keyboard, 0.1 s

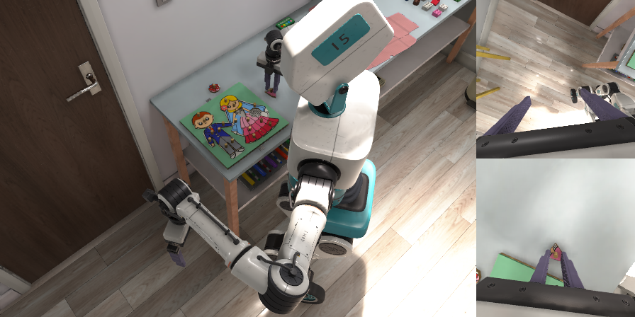R 118 1273 1189, 0 100 0, 86 0 -52, 27. L -156 1038 410, 0 100 0, 28 0 96, 128. Base. Camera 1304, -2 84 54, 100 2 0

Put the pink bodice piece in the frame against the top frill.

R> f3 x27
